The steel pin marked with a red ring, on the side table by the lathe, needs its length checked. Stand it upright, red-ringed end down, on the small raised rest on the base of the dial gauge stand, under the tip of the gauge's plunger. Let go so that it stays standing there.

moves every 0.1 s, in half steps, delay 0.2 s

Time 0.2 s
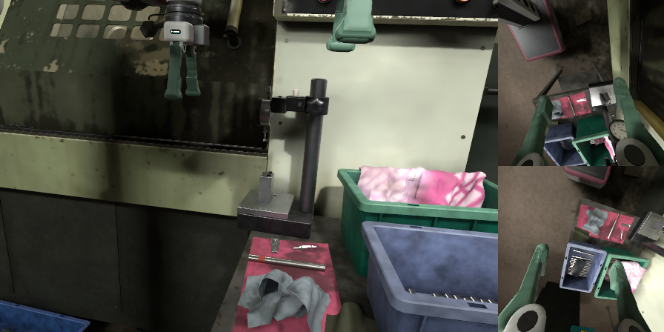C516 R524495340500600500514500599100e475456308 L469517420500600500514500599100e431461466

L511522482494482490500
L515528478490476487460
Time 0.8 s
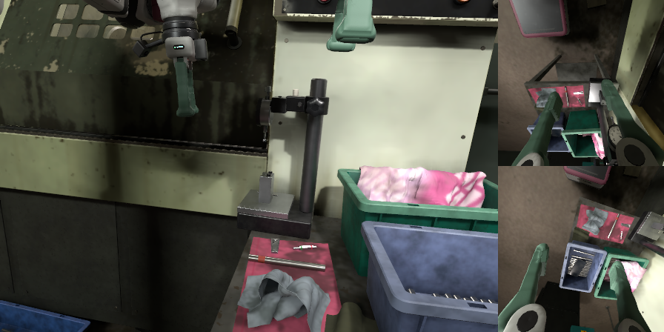C516 R524495340500600500514500599100e475456308 L473525414515599492489509599058e429473465

L517528474485470486500
L517526477485470486500
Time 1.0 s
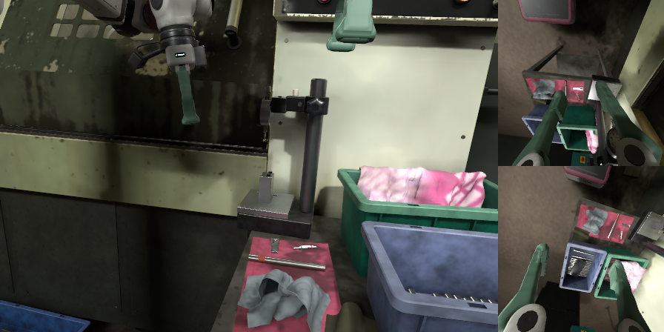C516 R524495340500600500514500599100e475456308 L475528411521597489478516596040e427478464

L518522478485470486500
L518518478483472487500
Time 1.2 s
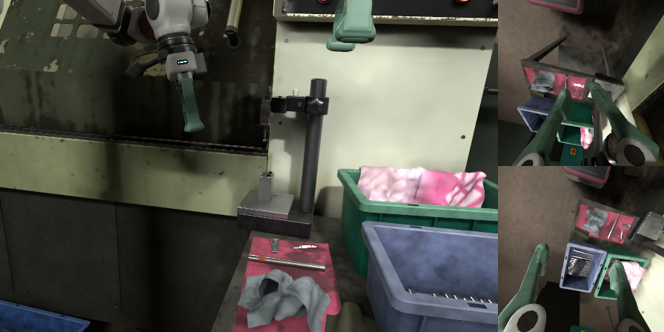C516 R524495340500600500514500599100e475456308 L476531408528595486468523592030e424483462

L518516478482472489500
L517516481482470489500
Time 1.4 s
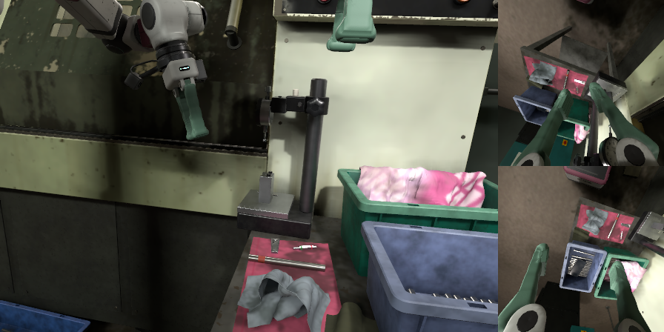C516 R524495340500600500514500599100e475456308 L478534406534592484460530586030e422487461

L518514483482470489500
L518510483482470489500
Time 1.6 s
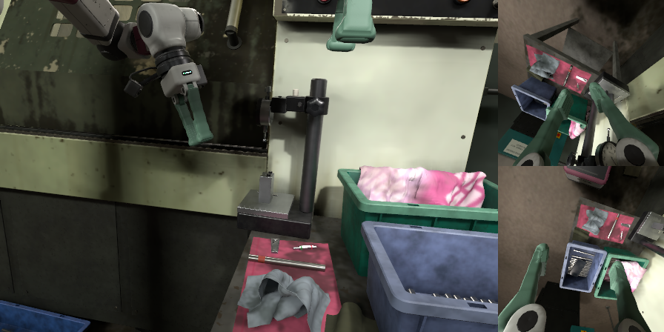C516 R524495340500600500514500599100e475456308 L480535404540590482451538579030e420491459

L521508484483470491500
L519508485482470492500
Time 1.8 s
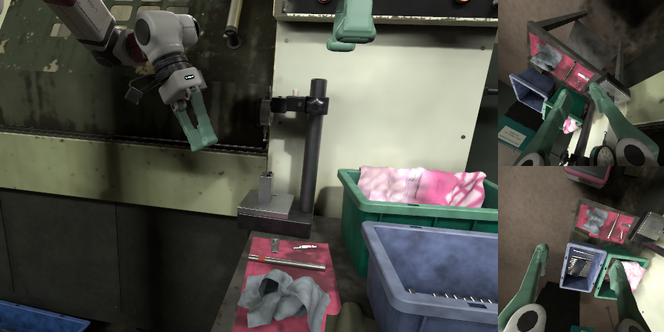C516 R524495340500600500514500599100e475456308 L483537402546587481444545570030e418495457

L520506486480470493500
L521506488481470495500
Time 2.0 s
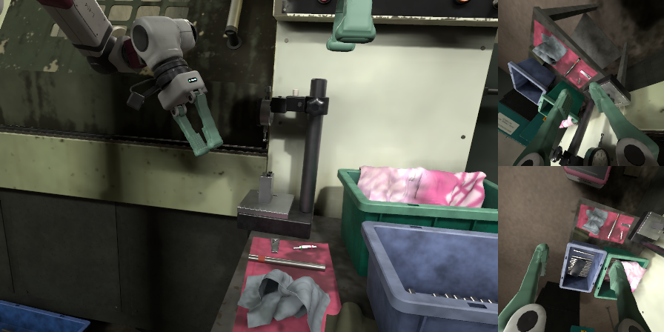C516 R524495340500600500514500599100e475456308 L485538400550584480438551560030e417499454

L521504488482470496500
L523502487480470497500
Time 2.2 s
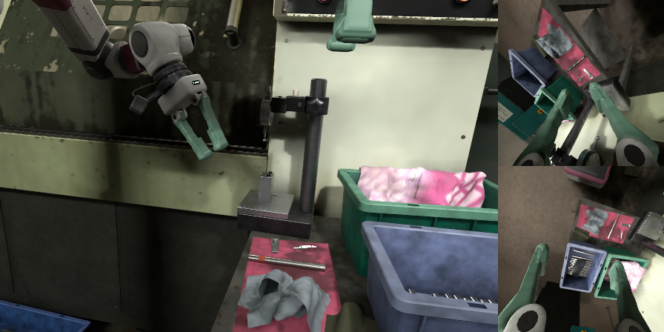C516 R524495340500600500514500599100e475456308 L487538399554582480433556548030e416502452

L523500487480470497500
L523500487480470497500
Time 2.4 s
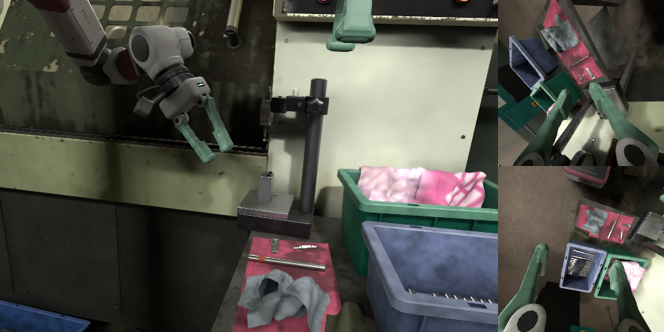C516 R524495340500600500514500599100e475456308 L490539397557580481428560536030e416505449

L524498489479470500500
L525498491479470500500
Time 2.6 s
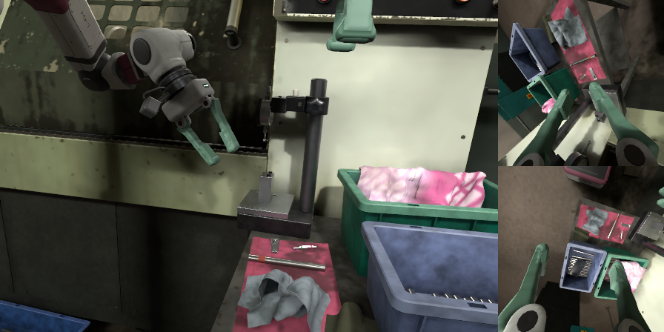C516 R524495340500600500514500599100e475456308 L492539396560578482426563522030e416508446

L525498491479470500500
L524496489479470503500
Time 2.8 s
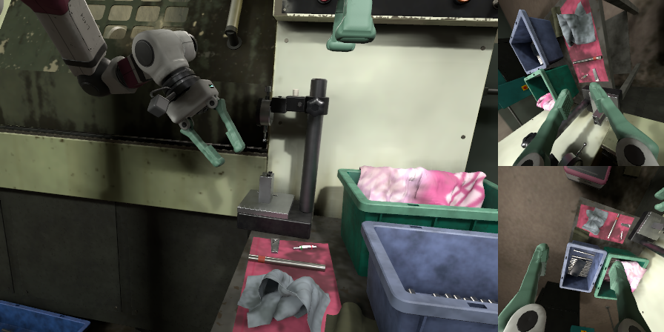C516 R524495340500600500514500599100e475456308 L495539395562577483423564508030e417510443

L524496489479470503500
L525496491479472503500
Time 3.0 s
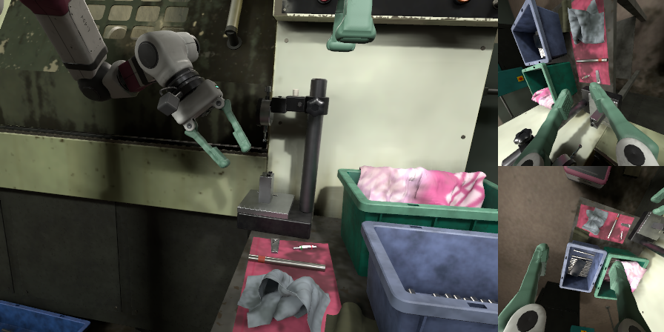C516 R524495340500600500514500599100e475456308 L498538394563576484423563494030e419513441

L525494491480472505500
L525492491480472505500
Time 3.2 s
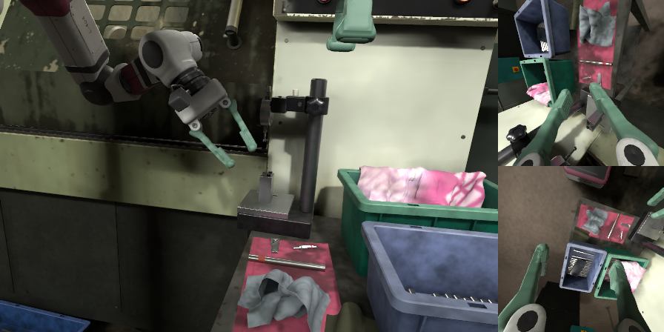C516 R524495340500600500514500599100e475456308 L500538393564575484423561480030e421514438

L526492490478472506500
L526494490478470506500
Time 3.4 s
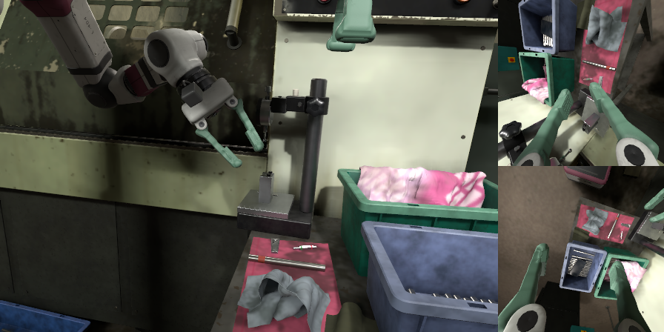C516 R524495340500600500514500599100e475456308 L503537391564575485425558467030e425515436

L525492491478470506500
L525490491479472507500
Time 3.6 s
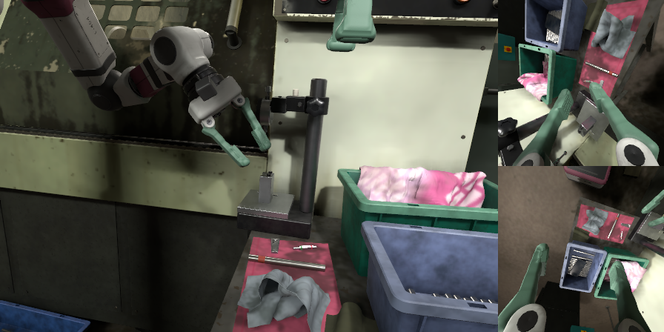C516 R524495340500600500514500599100e475456308 L506536390564576486428552454030e428516434

L527490491479472507500
L527490491481472506500
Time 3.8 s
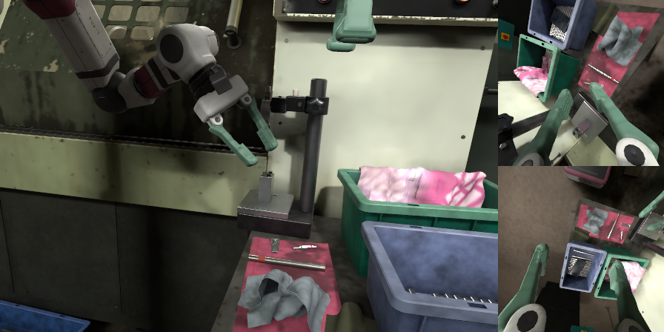C516 R524495340500600500514500599100e475456308 L509535389563576487433546442030e432517432

L527490491481472506500
L526490490479470507500
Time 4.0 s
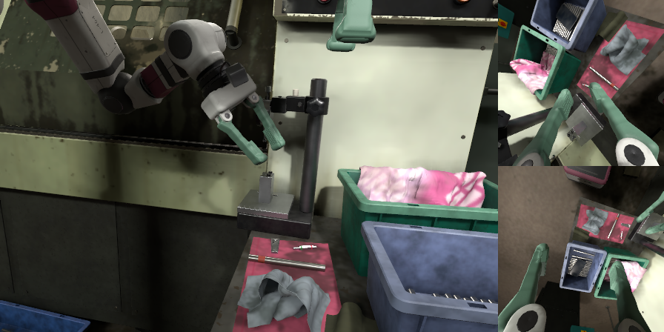C516 R524495340500600500514500599100e475456308 L512534388563577488438539432030e435517430

L526490490479470507500
L526490490481472506500
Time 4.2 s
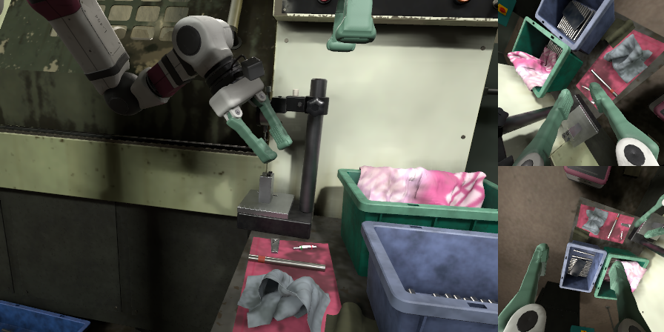C516 R524495340500600500514500599100e475456308 L515533387562578489446532422030e439517428

L526488490481472506500
L526488490479472507500
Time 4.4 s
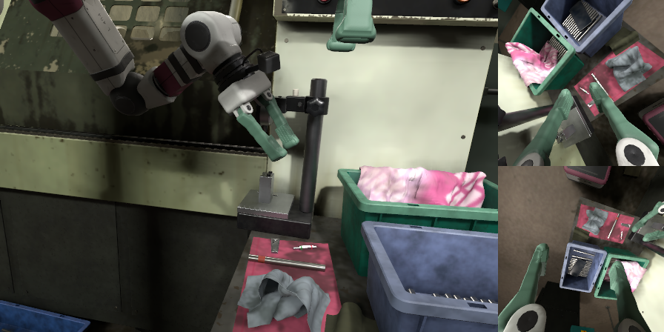C516 R524495340500600500514500599100e475456308 L518532386561579489454524415030e443516426

L526488490480472509500
L525490491482474508500
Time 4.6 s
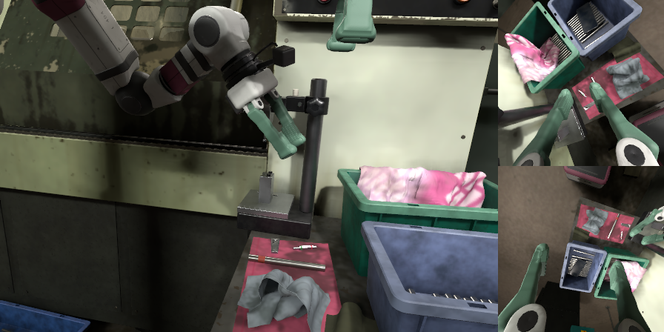C516 R524495340500600500514500599100e475456308 L521531385559580490463516408030e447515424

L520492491485478506500
L517492493489482504500
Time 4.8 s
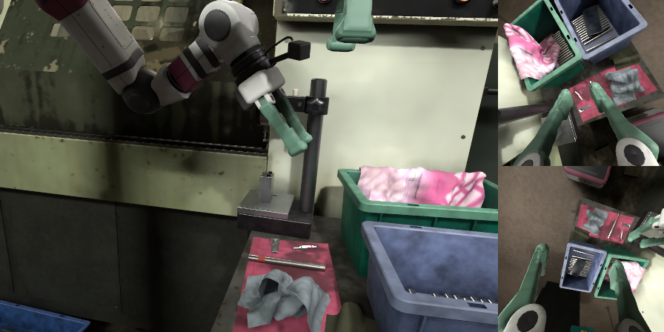C516 R524495340500600500514500599100e475456308 L524530384558581490472508404030e451514422

L511494496490488503500
L505496497494494501500
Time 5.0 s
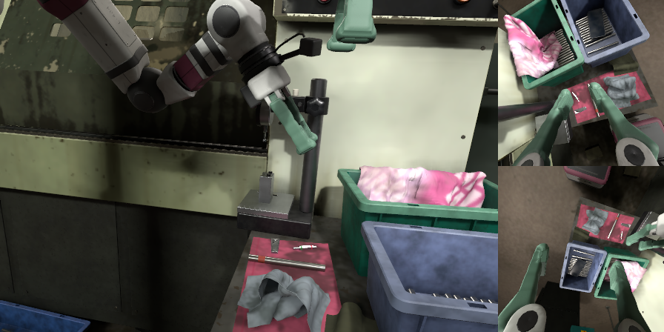C516 R524495340500600500514500599100e475456308 L526529383557582490479503402030e453513421

hold
L500500500
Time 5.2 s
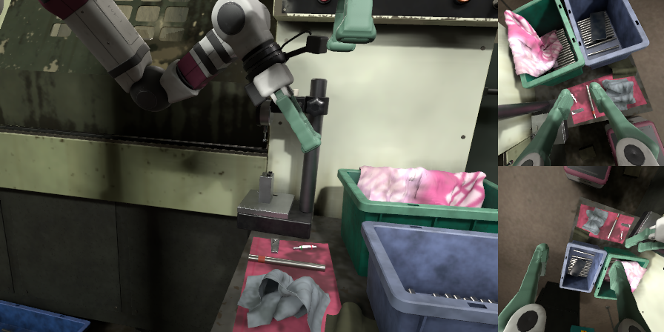C516 R524495340500600500514500599100e475456308 L527529383556582489482500402030e454513421

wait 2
R500502500 L500504500
R500512500e500514500 L500512500e502512499
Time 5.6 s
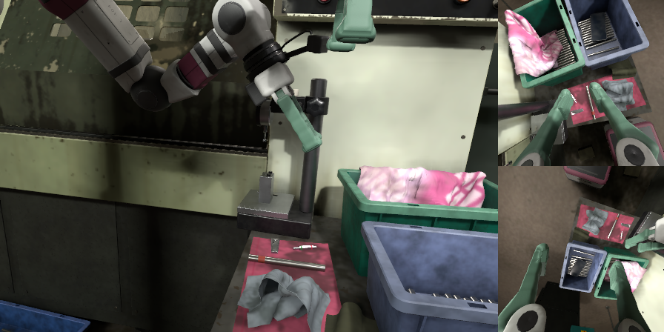C516 R524495340500600500514500599100e475456308 L527529383557582489482500402030e454513420

R500524500e500528500 L500524500e502526499
R500536500e500538500 L500534500e502536499
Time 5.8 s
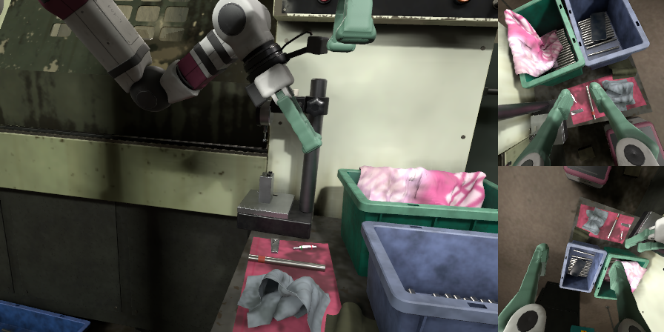C516 R524496340500600500514500599100e475457308 L527530383557582490482500402030e454514420

R500544500e500544500 L500544500e499542498
R500554500e500552500 L500552500e495546496
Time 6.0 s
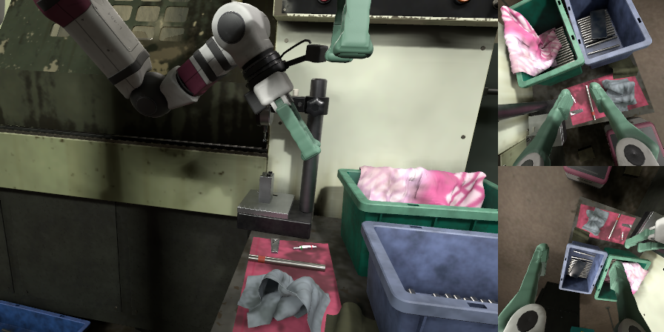C516 R524500340500600500514500599100e475461308 L527534383557582490482500402030e454518420

R500548500e500548500 L500548500e496544498
R500540500e500542500 L500540500e500540500
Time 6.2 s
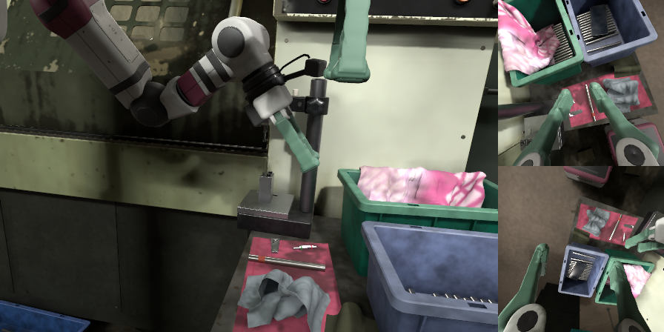C516 R524506340500600500514500599100e475467308 L527540383557582490482500402030e453523420

R499538498e500540500 L499538498e502540499
R499540498e500540500 L500538500e502540499
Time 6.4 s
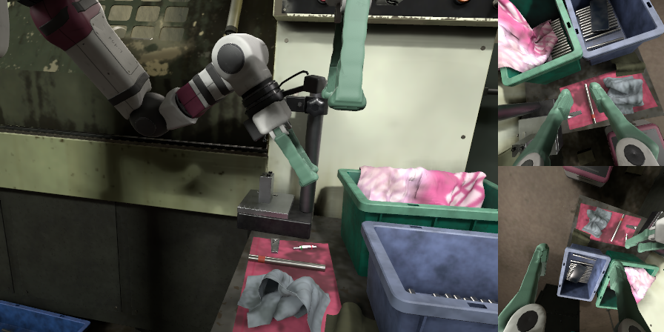C516 R524511340500600500514500599100e475472308 L527545383557582490482500402030e453528420

R500540500e500540500 L500540500e500540500
R500540500e500540500 L500540500e500540500
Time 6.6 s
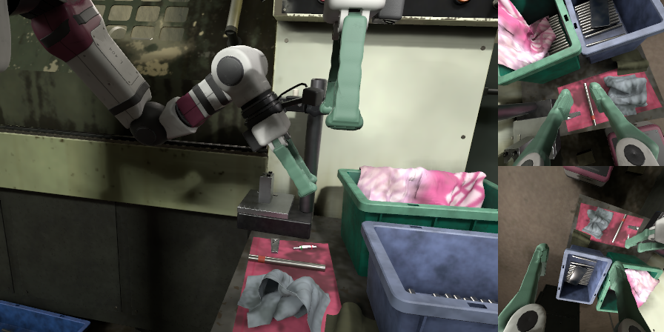C516 R524516340500600500514500599100e475476308 L527549383557582490482500402030e453532420

R500540500e500542500 L498540501e500540500
R500540500e500540500 L500540500e502540499
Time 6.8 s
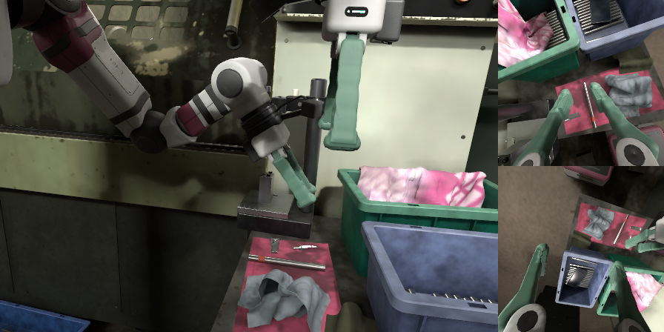C516 R524520340500600500514500599100e475481308 L527554383557582490482500402030e453537420

R500540500e500540500 L500540500e501540497
R500538500e500540500 L499538498e502540499
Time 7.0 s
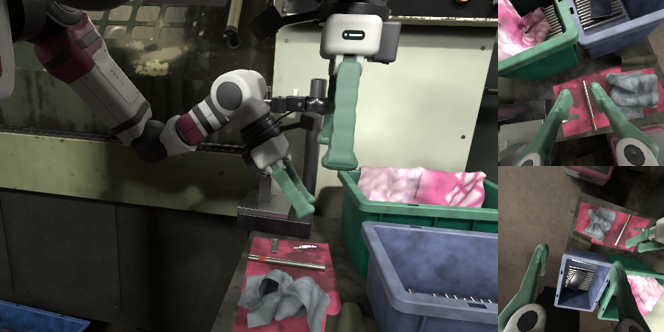C516 R524525340500600500514500599100e475485308 L527558383557582490482500402030e453541420

R498540501e500542500 L499540498e502542499
R498542501e500544500 L500542500e502542499
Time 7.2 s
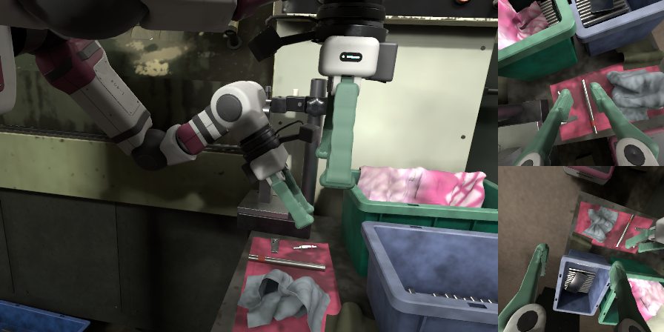C516 R524529340500600500514500599100e475490308 L527563383557582490482500402030e453546420

R500538500e500540500 L500538500e503540501
R500526500e500530500 L500528500e508534502
